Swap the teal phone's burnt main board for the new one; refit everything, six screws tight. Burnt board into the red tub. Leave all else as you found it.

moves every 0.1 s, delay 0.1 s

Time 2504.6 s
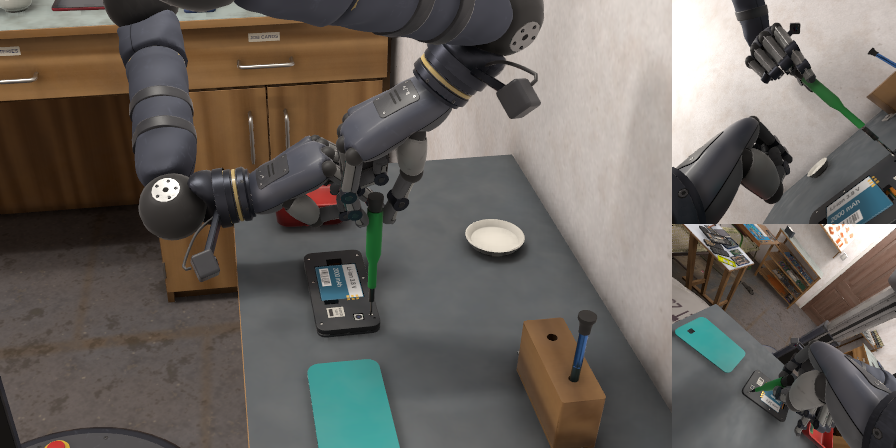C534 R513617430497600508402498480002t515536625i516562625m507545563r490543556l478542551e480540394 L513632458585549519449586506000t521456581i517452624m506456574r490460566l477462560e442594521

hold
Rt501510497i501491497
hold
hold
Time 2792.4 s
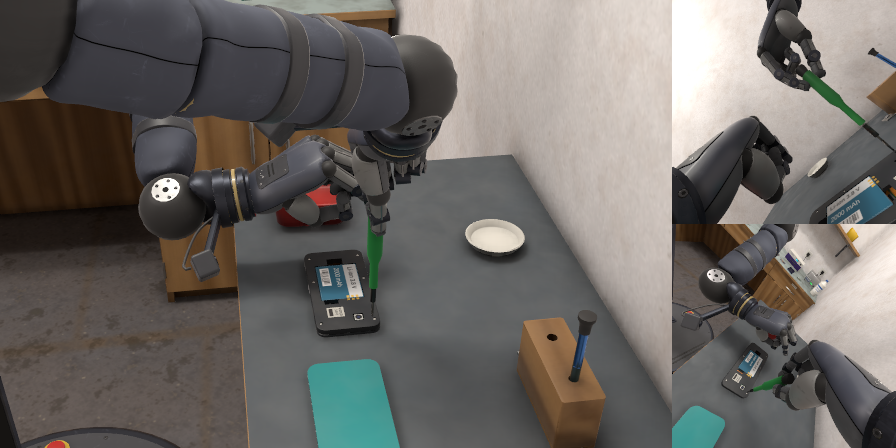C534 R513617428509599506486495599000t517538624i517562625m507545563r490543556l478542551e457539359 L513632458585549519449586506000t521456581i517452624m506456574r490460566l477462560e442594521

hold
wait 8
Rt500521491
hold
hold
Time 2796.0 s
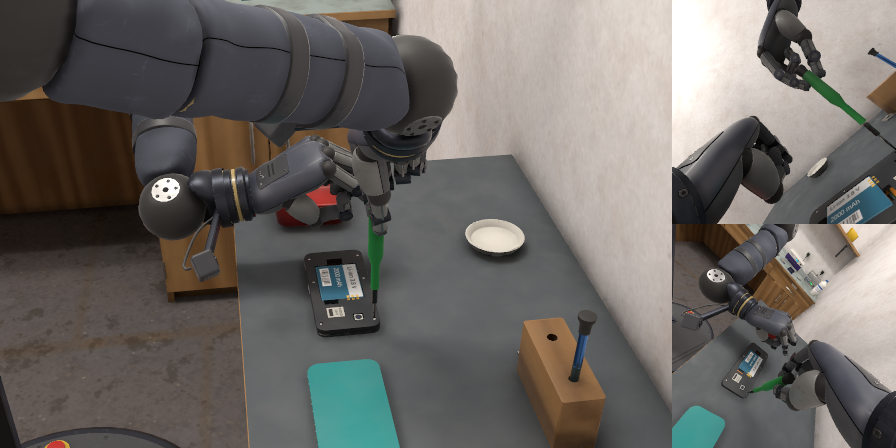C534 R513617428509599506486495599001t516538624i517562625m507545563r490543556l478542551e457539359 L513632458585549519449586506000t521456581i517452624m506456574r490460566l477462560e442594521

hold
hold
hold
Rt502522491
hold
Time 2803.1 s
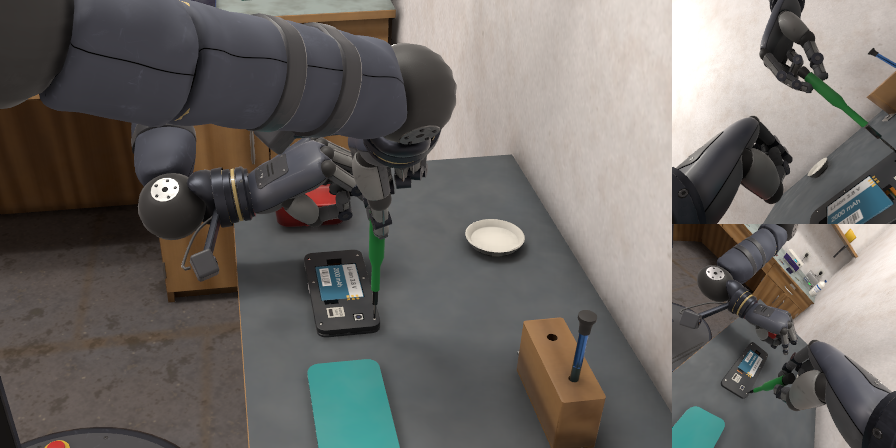C534 R513618428509599507488494599000t515538624i517562625m507545563r490543556l478542551e457541359 L513632458585549519449586506000t521456581i517452624m506456574r490460566l477462560e442594521

R499505499500514501500
R498505499500513501500e495494494
R499505499499508500500
R500505499499503500500
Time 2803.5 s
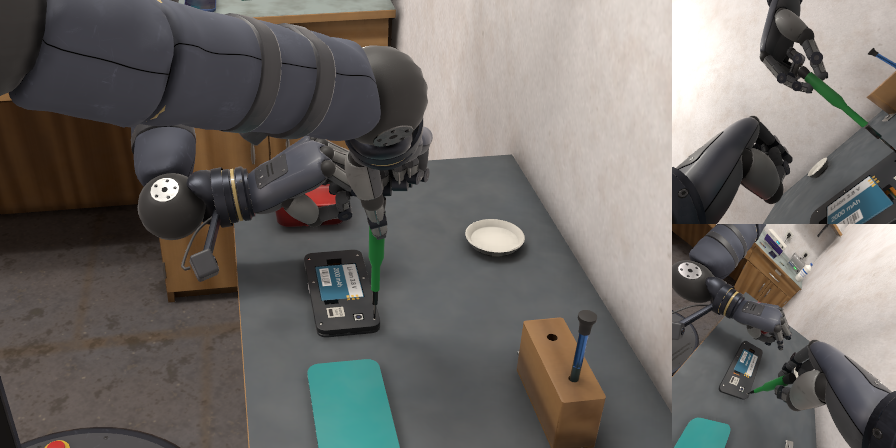C534 R513618428510599506506493600000t513538624i517562625m507545563r490543556l478542551e454539357 L513632458585549519449586506000t521456581i517452624m506456574r490460566l477462560e442594521

hold
hold
R499505499500506500500
R498505499500512500500
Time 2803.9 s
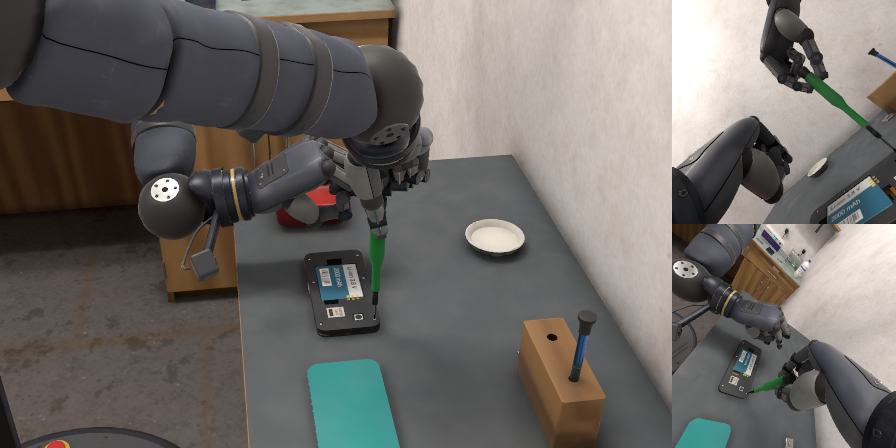C534 R513618428511599505510493599000t513538624i517562625m507545563r490543556l478542551e454538356 L513632458585549519449586506000t521456581i517452624m506456574r490460566l477462560e442594521

R498505499499514501500t507521492
R499505500499513501500
R499505500500509500500
hold
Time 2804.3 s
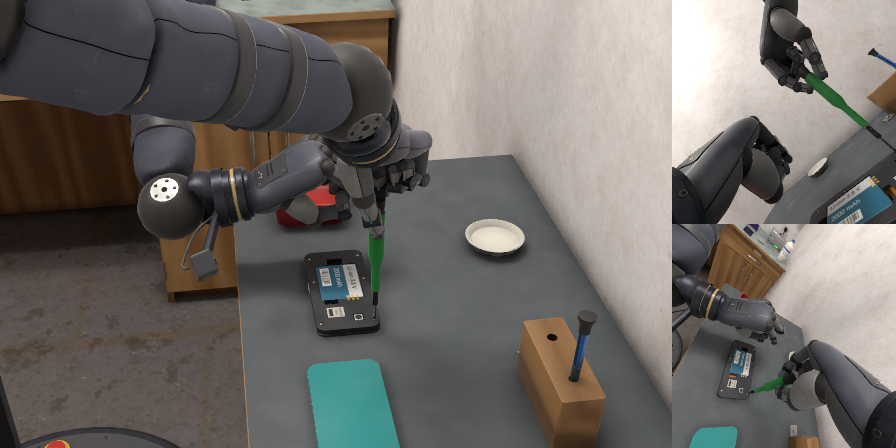C534 R512618428511599503526494596000t513538624i517562625m507545563r490543556l478542551e453536355 L513632458585549519449586506000t521456581i517452624m506456574r490460566l477462560e442594521

hold
R500505499499500501500
hold
R500505499
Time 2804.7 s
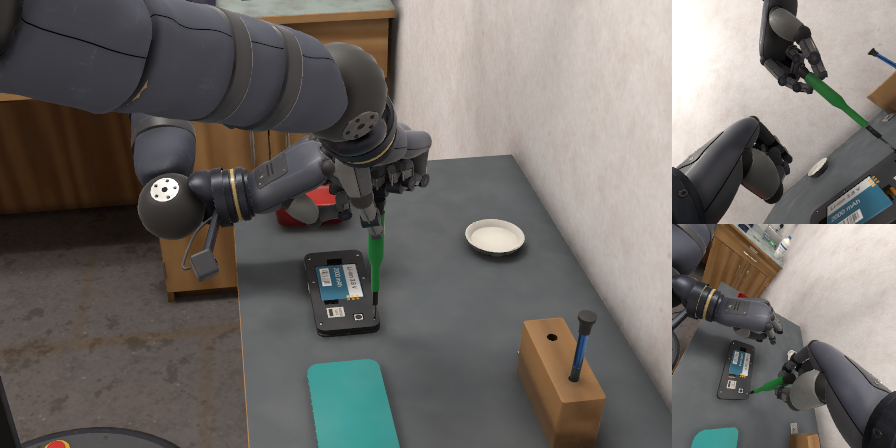C534 R512618428511599503528494596000t513538624i517562625m507545563r490543556l478542551e453535354 L513632458585549519449586506000t521456581i517452624m506456574r490460566l477462560e442594521

hold
R500503499
R500502499t508521492
R501501500
R501499500
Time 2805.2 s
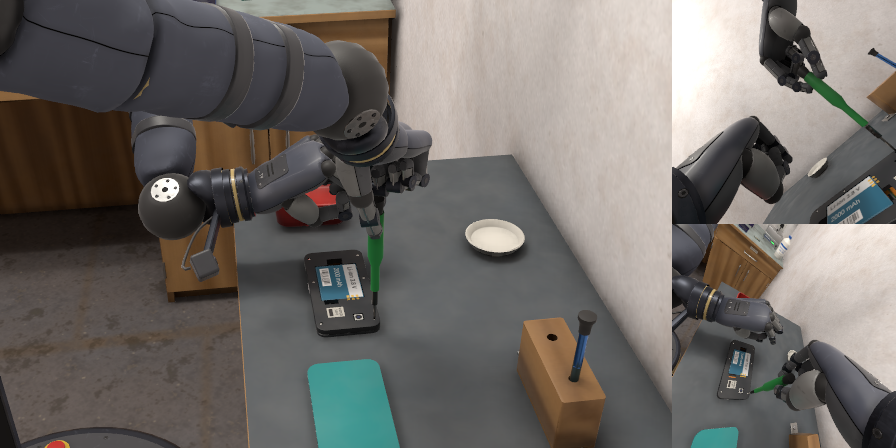C534 R512618428511599503528494596001t516538624i517562625m507545563r490543556l478542551e453535354 L513632458585549519449586506000t521456581i517452624m506456574r490460566l477462560e442594521

R501498500
R500496500
hold
R500498500t501522491
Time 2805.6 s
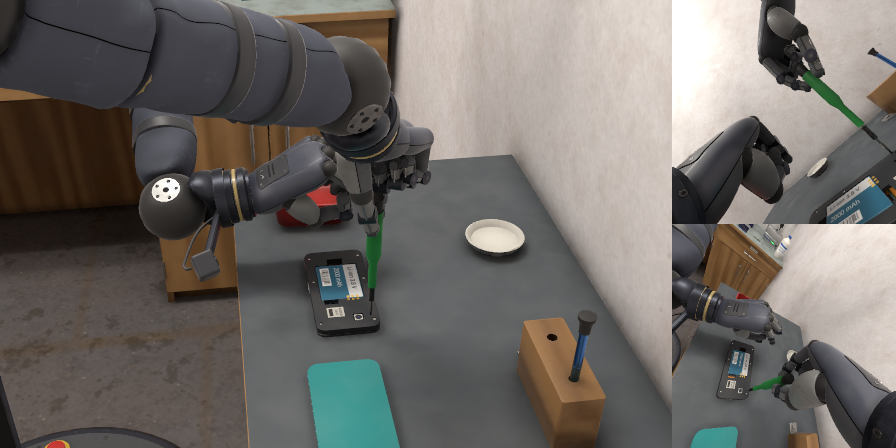C534 R513617428511599503528494596001t518538624i517562625m507545563r490543556l478542551e453534354 L513632458585549519449586506000t521456581i517452624m506456574r490460566l477462560e442594521

hold
R501500500
R501501500
R500501501
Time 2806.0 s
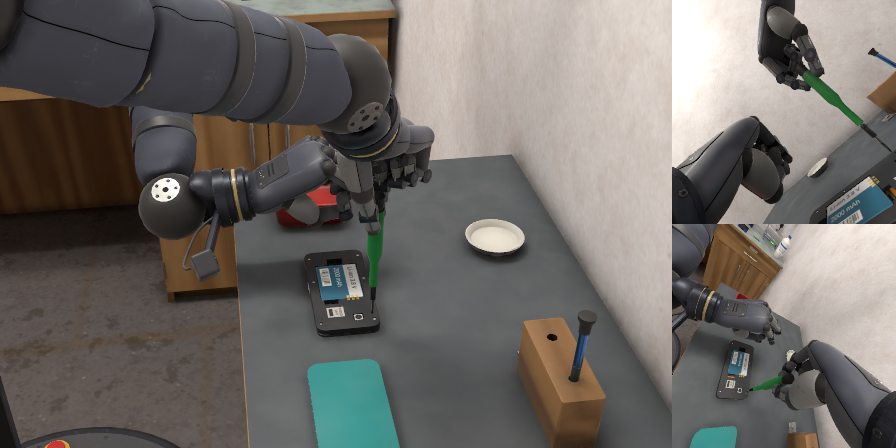C534 R513617428511599503528494596001t518538624i517562625m507545563r490543556l478542551e453534354 L513632458585549519449586506000t521456581i517452624m506456574r490460566l477462560e442594521

hold
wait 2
R500500500t500521491
hold
hold
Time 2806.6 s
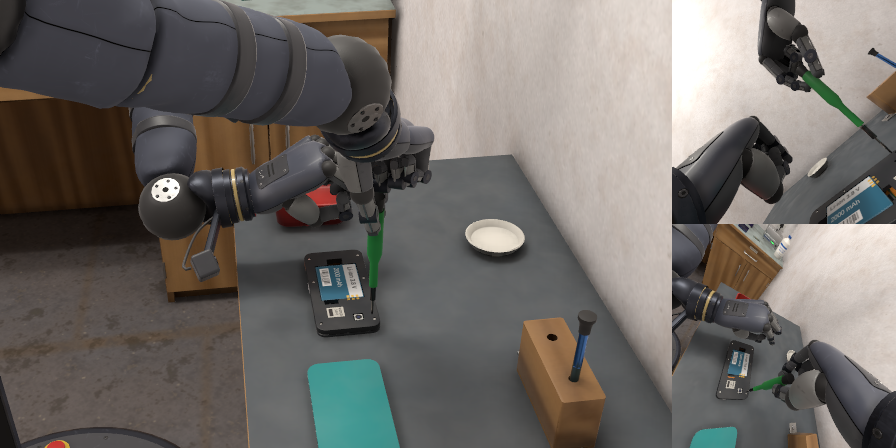C534 R513617428511599503528494596001t517538624i517562625m507545563r490543556l478542551e453535354 L513632458585549519449586506000t521456581i517452624m506456574r490460566l477462560e442594521

hold
hold
hold
hold
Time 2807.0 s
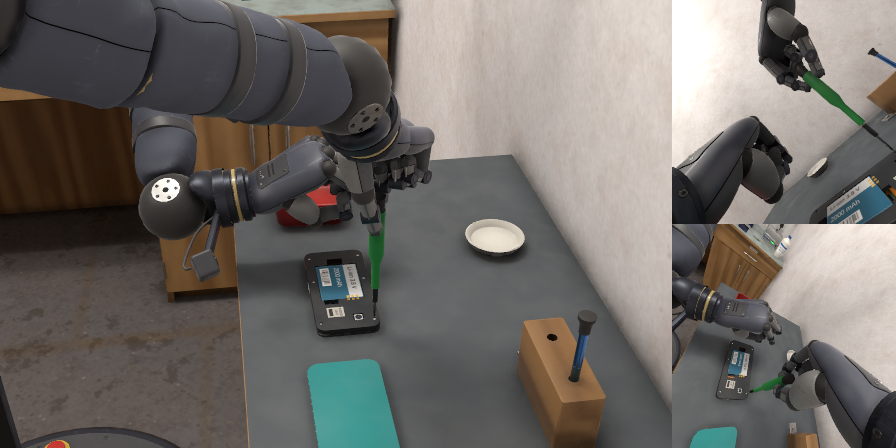C534 R513617428511599503528494596001t516538624i517562625m507545563r490543556l478542551e453535354 L513632458585549519449586506000t521456581i517452624m506456574r490460566l477462560e442594521

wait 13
R500501500
hold
R500501500
hold
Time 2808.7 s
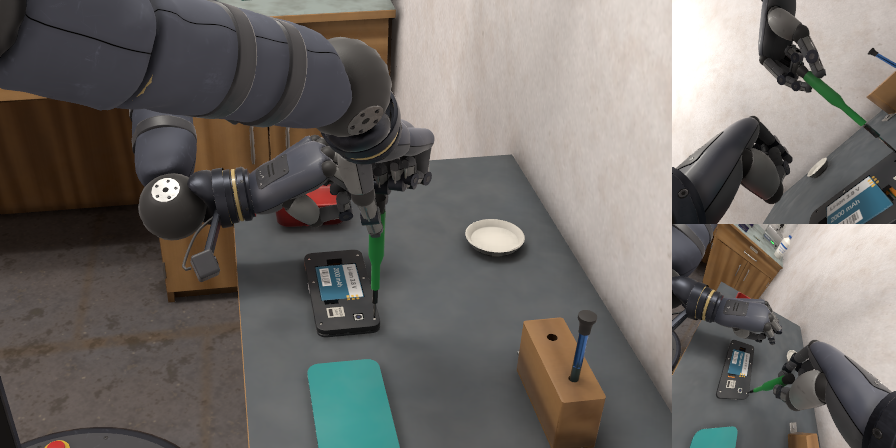C534 R513617428511599503528494596001t516538624i517562625m507545563r490543556l478542551e453535354 L513632458585549519449586506000t521456581i517452624m506456574r490460566l477462560e442594521

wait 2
R499501500
R499502500
hold
R500501500
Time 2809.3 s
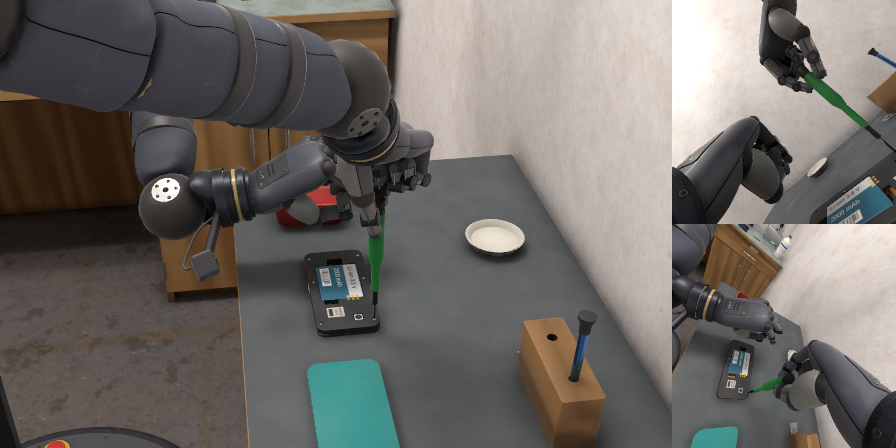C534 R513618428511599503528494596001t515538624i517562625m507545563r490543556l478542551e453535354 L513632458585549519449586506000t521456581i517452624m506456574r490460566l477462560e442594521

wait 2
R500502500
R500504499
R499505499
R499505499499501500500
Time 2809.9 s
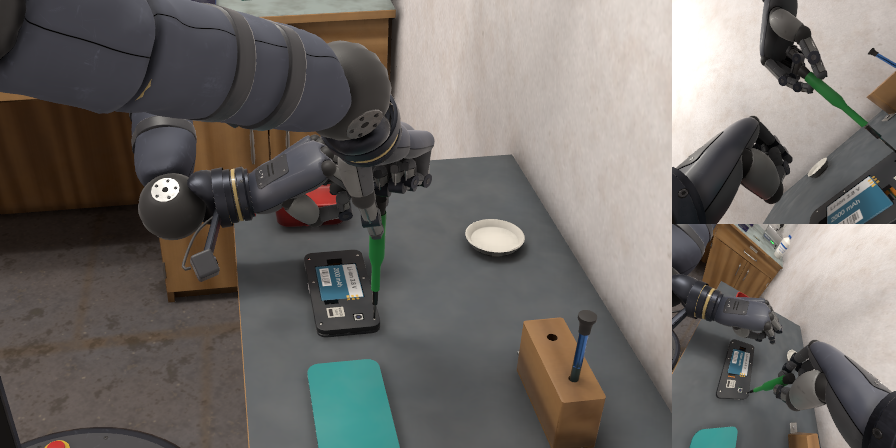C534 R513618428511599503528494596000t515538624i517562625m507545563r490543556l478542551e453535354 L513632458585549519449586506000t521456581i517452624m506456574r490460566l477462560e442594521

R499506499499506500500
R499506499499511501500e503491500
R498505499500513501500e504488500
R498505500500513501500
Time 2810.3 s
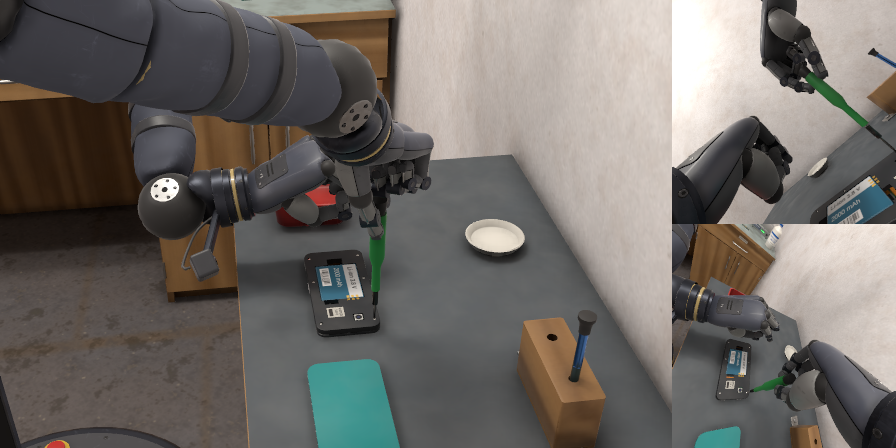C534 R513618428511599501538495592000t514538624i517562625m507545563r490543556l478542551e453533354 L513632458585549519449586506000t521456581i517452624m506456574r490460566l477462560e442594521

R499505500500509500500
hold
hold
hold
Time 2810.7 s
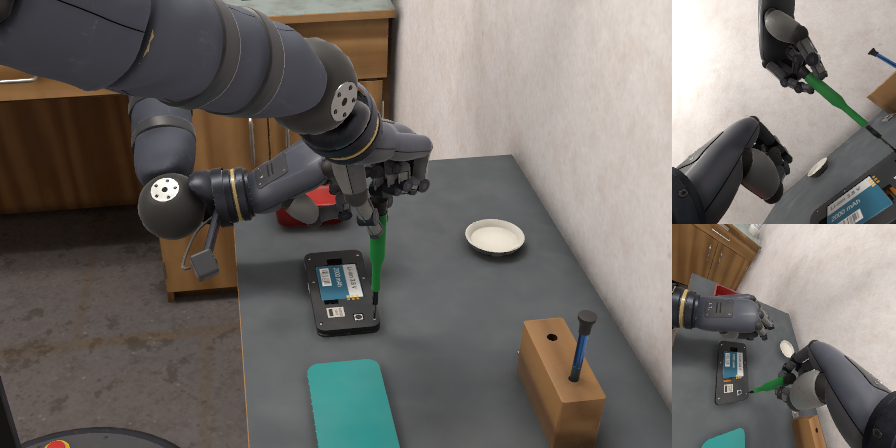C534 R513618428512599501547494588000t513538624i517562625m507545563r490543556l478542551e454531354 L513632458585549519449586506000t521456581i517452624m506456574r490460566l477462560e442594521

R498505499499505501500
R497505499499511501500
R497505499500514501500
R498505499500514501500t507521492
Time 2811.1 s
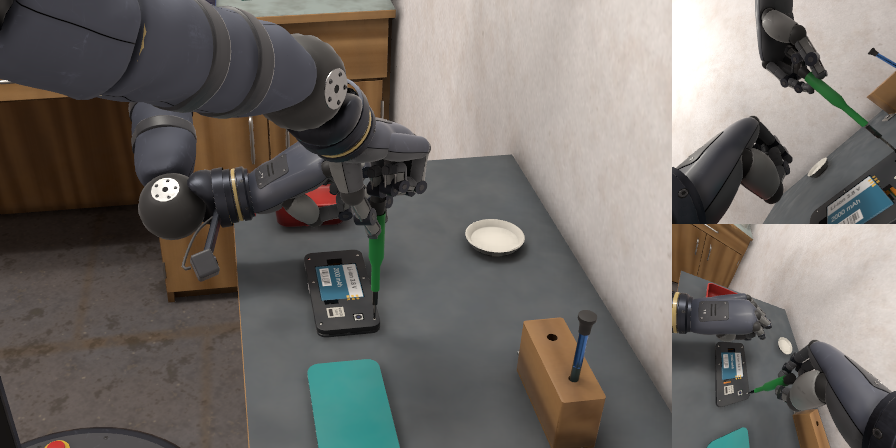C534 R512618429512599499556494583000t512538624i517562625m507545563r490543556l478542551e452533353 L513632458585549519449586506000t521456581i517452624m506456574r490460566l477462560e442594521

R499505499500509501500
R500505498499504500500
hold
hold
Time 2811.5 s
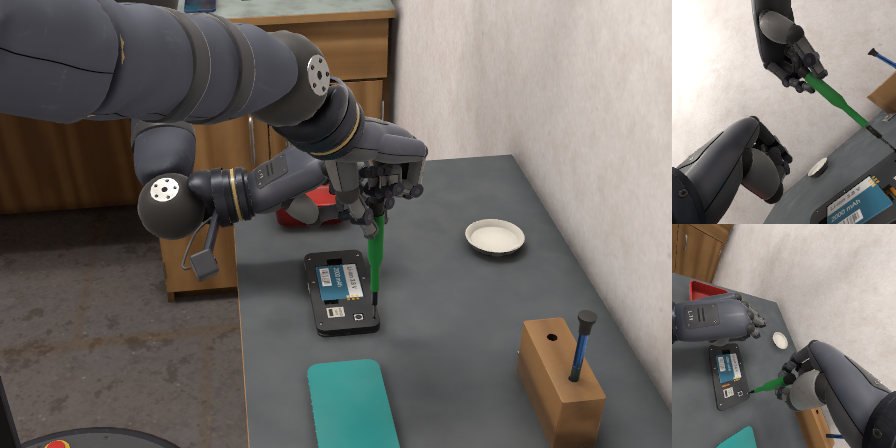C534 R512618428512599498564494576000t513538624i517562625m507545563r490543556l478542551e449538352 L513632458585549519449586506000t521456581i517452624m506456574r490460566l477462560e442594521

R500504499
R500502499
R501501500
R501499500
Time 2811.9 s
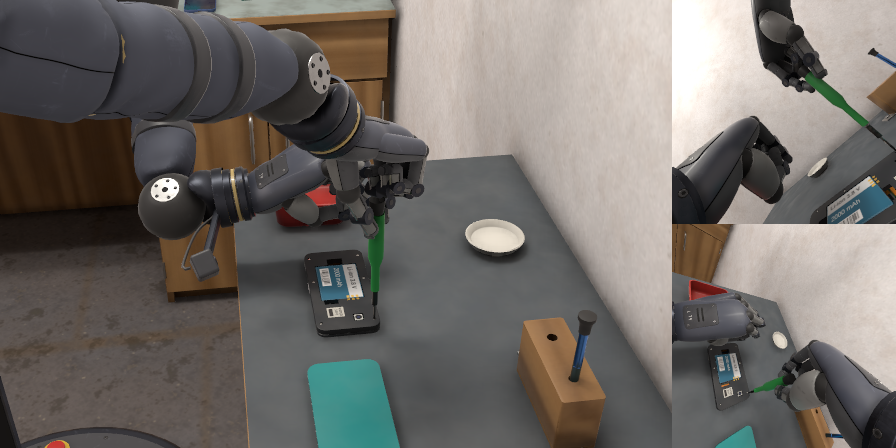C534 R512618428511599498564494576000t514538624i517562625m507545563r490543556l478542551e449537352 L513632458585549519449586506000t521456581i517452624m506456574r490460566l477462560e442594521

R501498500
R500496501
hold
R500498501
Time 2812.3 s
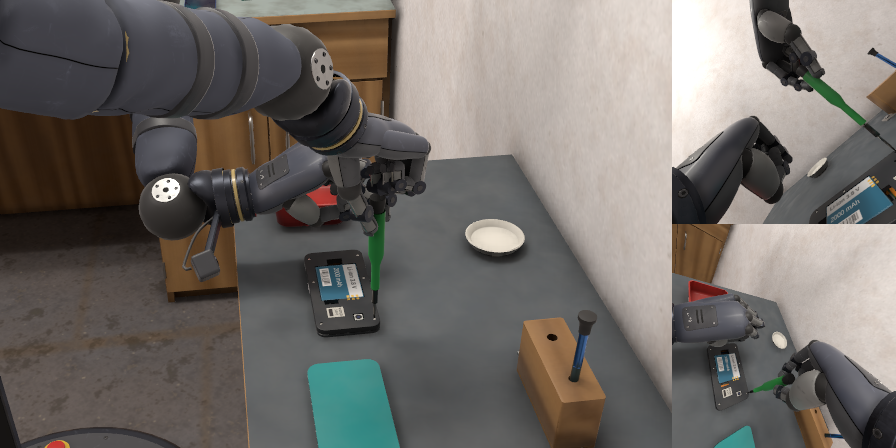C534 R512617429511599498564495576001t515538624i517562625m507545563r490543556l478542551e449537352 L513632458585549519449586506000t521456581i517452624m506456574r490460566l477462560e442594521

hold
hold
R500501500
hold
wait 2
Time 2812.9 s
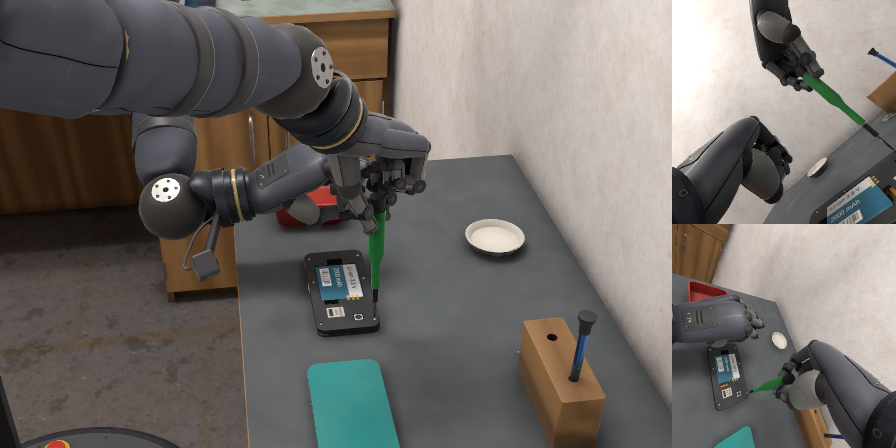C534 R512617429511599498564495576001t515538624i517562625m507545563r490543556l478542551e449537352 L513632458585549519449586506000t521456581i517452624m506456574r490460566l477462560e442594521

R499500501500491501500e510485503
R500500500499482501500
R502498499499480500500
R502499499500481500500e508489504
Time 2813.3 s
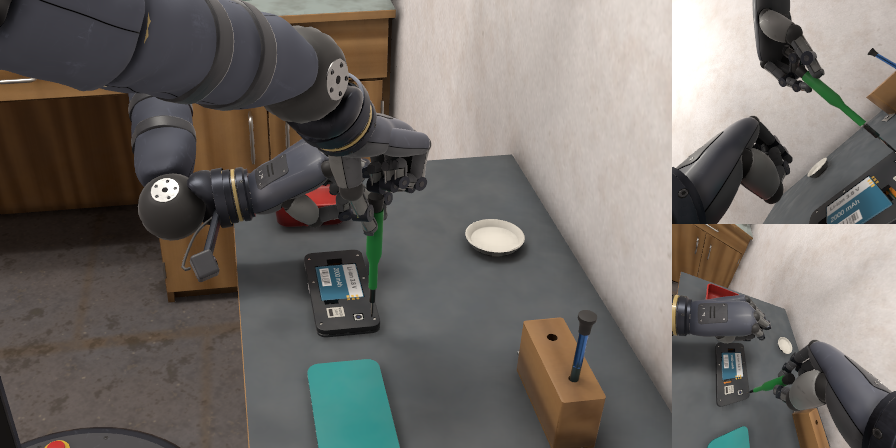C534 R512617428511599499551496586001t515538624i517562625m507545563r490543556l478542551e453531353 L513632458585549519449586506000t521456581i517452624m506456574r490460566l477462560e442594521

R501499499500481500500
R499500500500481500500e496516500
R500500500501481500500
R500500500501481500500
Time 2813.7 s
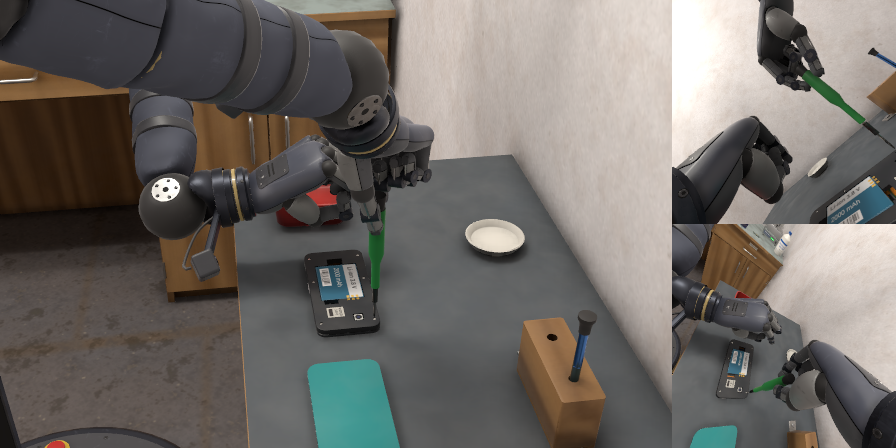C534 R513617428511599501526496597001t515538624i517562625m507545563r490543556l478542551e455531355 L513632458585549519449586506000t521456581i517452624m506456574r490460566l477462560e442594521

R501500500500476500500
R502500500500464500500
R502500501500453500500e525512528
R502500501500446500500
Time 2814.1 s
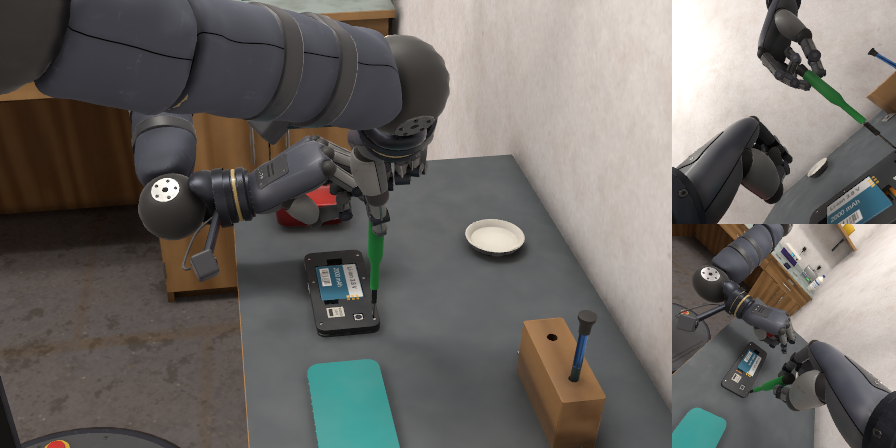C534 R513617428509599507482495598001t515538624i517562625m507545563r490543556l478542551e457538358 L513632458585549519449586506000t521456581i517452624m506456574r490460566l477462560e442594521

R502500501500444500500e536504545
R502500501500443500500
R502499501499443499500e533498552
R501499502499443499500
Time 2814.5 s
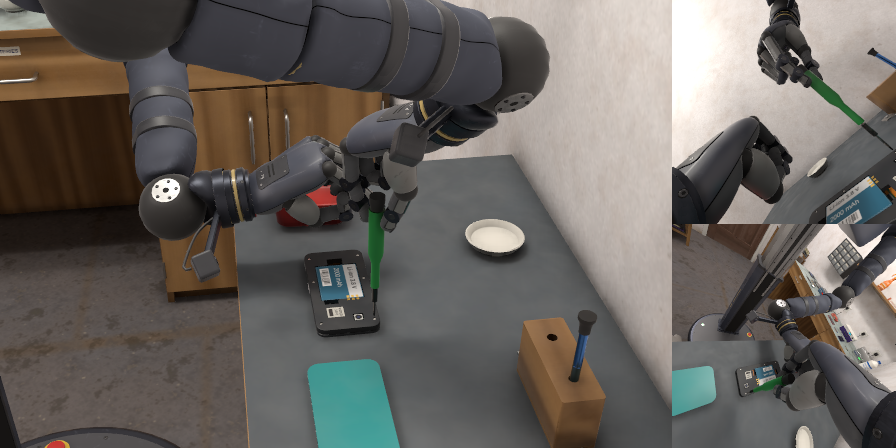C534 R514617429500599513410495544001t515538624i517562625m507545563r490543556l478542551e475541381 L513632458585549519449586506000t521456581i517452624m506456574r490460566l477462560e442594521

R501500501499446500500
R501500501498456500500e515494536
R501500500498468499500
R501500499499483499500
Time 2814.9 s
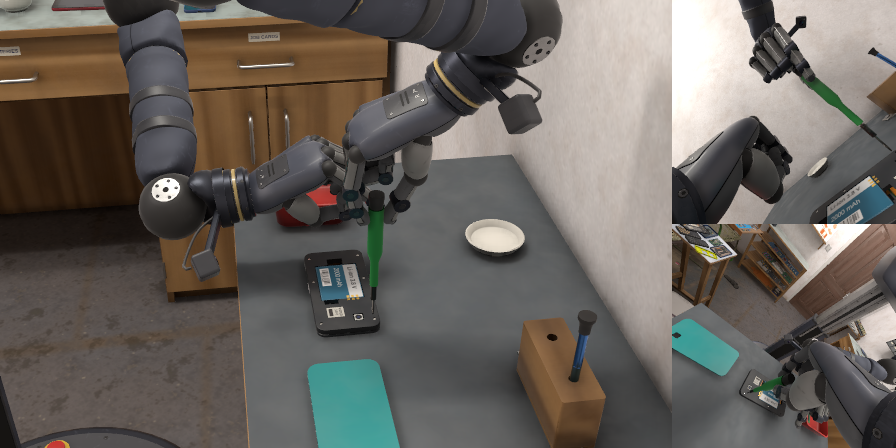C534 R513617430493599510401495486001t515538624i517562625m507545563r490543556l478542551e480540394 L513632458585549519449586506000t521456581i517452624m506456574r490460566l477462560e442594521

R500501499
R500501498499499500500
R500502499
hold
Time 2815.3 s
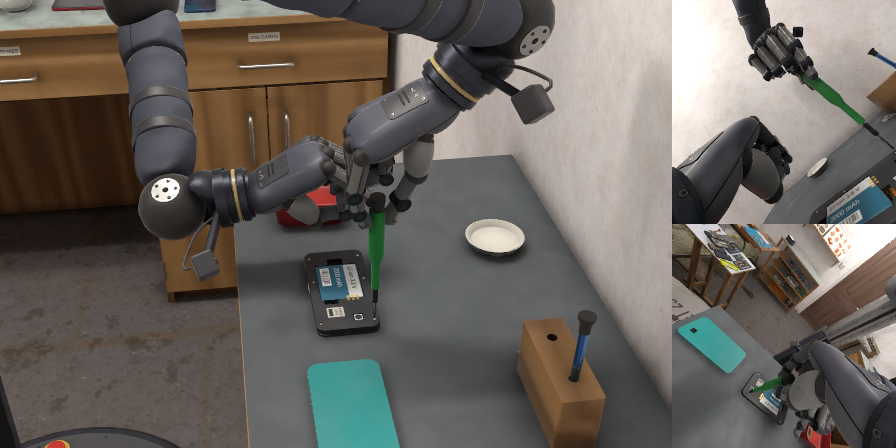C534 R514617429492599509403495476001t515538624i517562625m507545563r490543556l478542551e482539397 L513632458585549519449586506000t521456581i517452624m506456574r490460566l477462560e442594521

hold
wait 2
R500500500
R500500501
hold
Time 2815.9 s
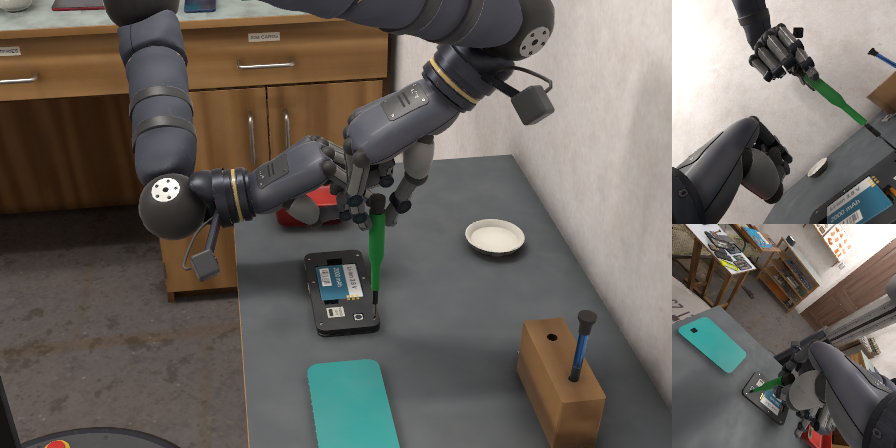C534 R514617429492599509403495476001t515538624i517562625m507545563r490543556l478542551e482539397 L513632458585549519449586506000t521456581i517452624m506456574r490460566l477462560e442594521

hold
hold
hold
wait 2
R500502500
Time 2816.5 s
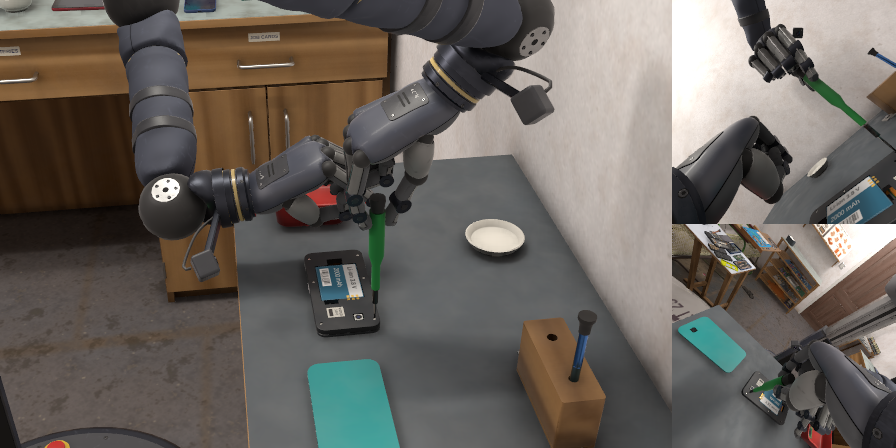C534 R514618430492599509403495476001t515538624i517562625m507545563r490543556l478542551e482539397 L513632458585549519449586506000t521456581i517452624m506456574r490460566l477462560e442594521

R500503500
hold
hold
R500500500
R500498500
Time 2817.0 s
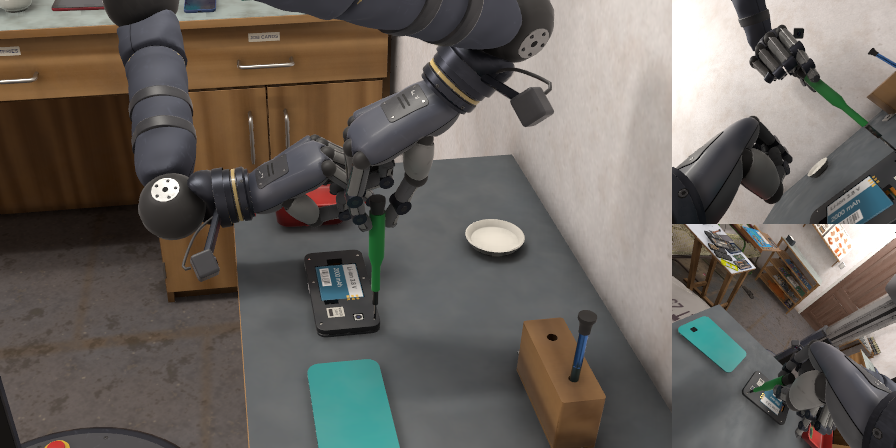C534 R514618430492599509403495476001t515538624i517562625m507545563r490543556l478542551e482539398 L513632458585549519449586506000t521456581i517452624m506456574r490460566l477462560e442594521

hold
R499499501
hold
hold
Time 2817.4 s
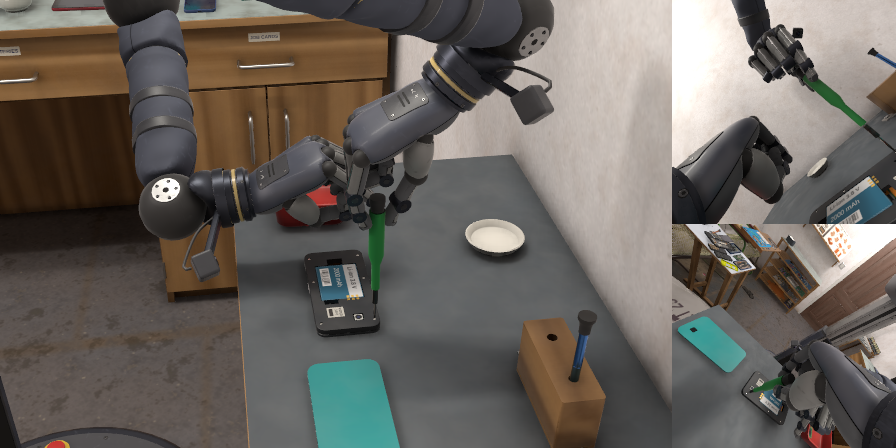C534 R513618430492599509403495476001t515538624i517562625m507545563r490543556l478542551e482539397 L513632458585549519449586506000t521456581i517452624m506456574r490460566l477462560e442594521

hold
hold
hold
R500500500
hold
R500500500
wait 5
R500501500
R500502500
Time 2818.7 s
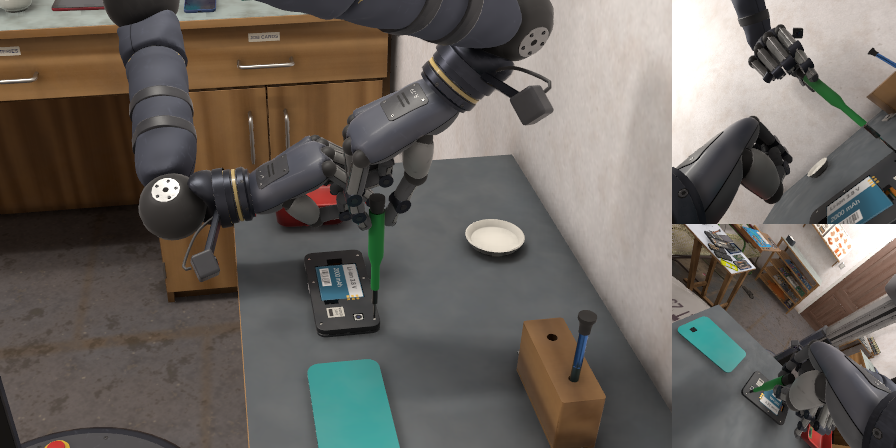C534 R514618430492599509403495476001t515538624i517562625m507545563r490543556l478542551e482539397 L513632458585549519449586506000t521456581i517452624m506456574r490460566l477462560e442594521

hold
hold
R501502500
R501504500
R501505500
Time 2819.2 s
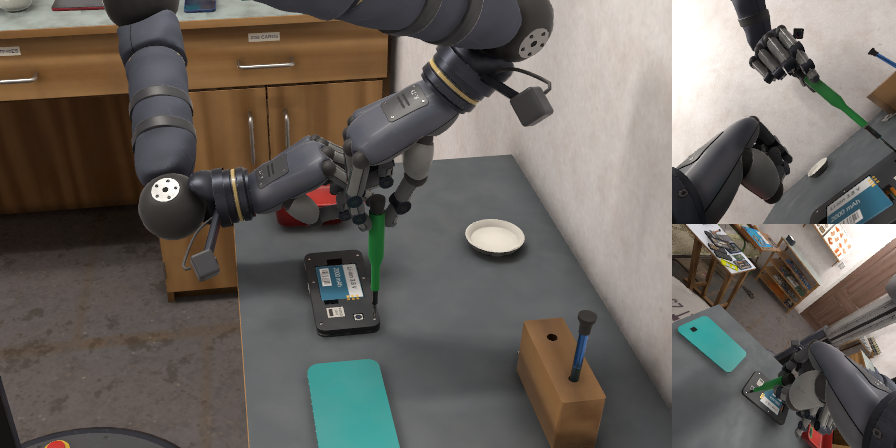C534 R514618430492599509403495476001t515538624i517562625m507545563r490543556l478542551e482539398 L513632458585549519449586506000t521456581i517452624m506456574r490460566l477462560e442594521

R501505500500501499500
R501505499500506500500
R500505498500511500500
R500505498500514500500
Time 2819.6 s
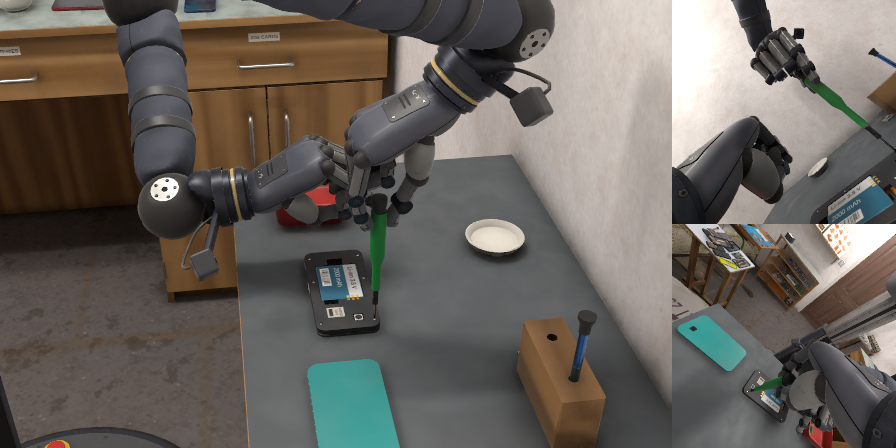C534 R514618430493599509402495479001t515538624i517562625m507545563r490543556l478542551e482540398 L513632458585549519449586506000t521456581i517452624m506456574r490460566l477462560e442594521

R500505499500514500500
R500505499500509500500
hold
hold
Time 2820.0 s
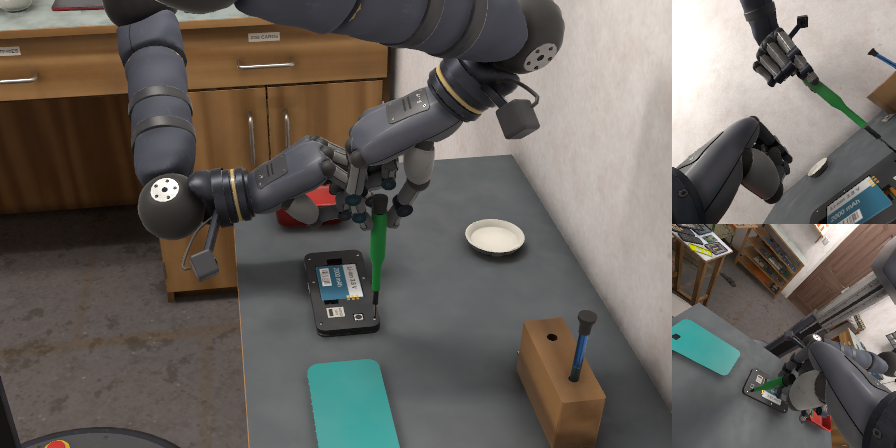C534 R514618430495599510400495496000t514538624i517562625m507545563r490543556l478542551e480541395 L513632458585549519449586506000t521456581i517452624m506456574r490460566l477462560e442594521

R500505499500506500500
R500505498500512500500t507522492e496500491
R499505497500514500500e496500489
R499505497500514500500
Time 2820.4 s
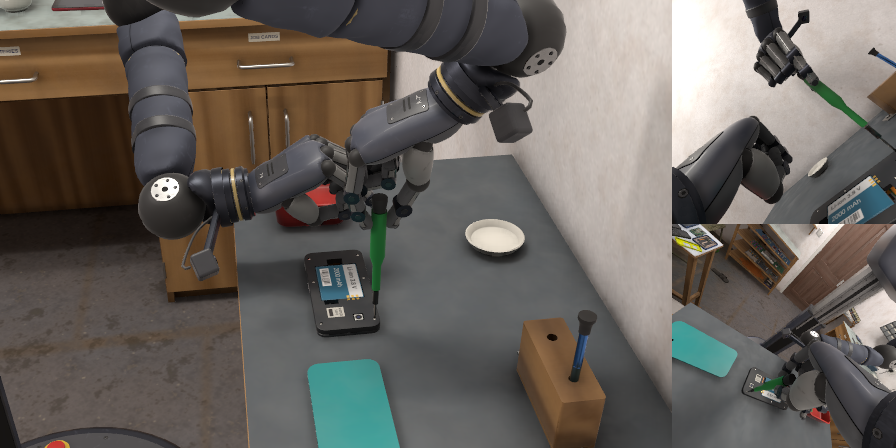C534 R514618430496599510400495505000t514538624i517562625m507545563r490543556l478542551e480541393 L513632458585549519449586506000t521456581i517452624m506456574r490460566l477462560e442594521

R499505499500509500500
hold
hold
hold
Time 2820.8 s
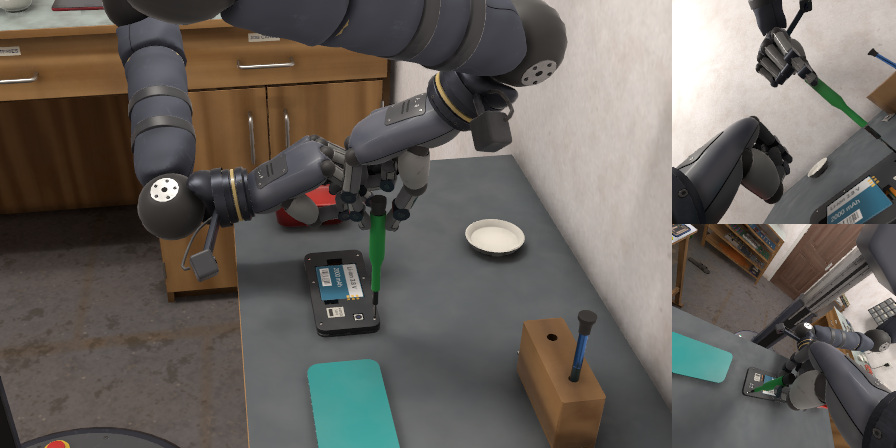C534 R514618429497599511402495517000t514538624i517562625m507545563r490543556l478542551e479541390 L513632458585549519449586506000t521456581i517452624m506456574r490460566l477462560e442594521

R500505499500506500500
R500505497500512500500
R499505497500515500500
R499505498500514500500t508522491
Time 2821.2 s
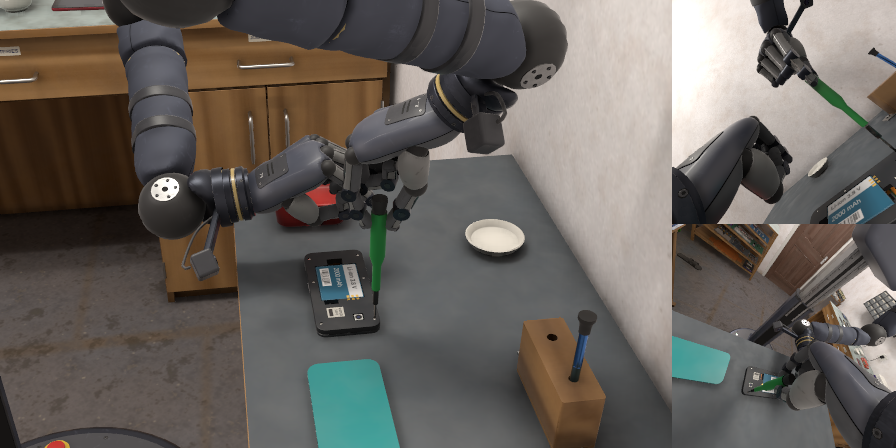C534 R514618429498599511403495525000t514538624i518562625m507545563r490543556l478542551e478541388 L513632458585549519449586506000t521456581i517452624m506456574r490460566l477462560e442594521

R500505498500509500500
hold
R500505500
hold
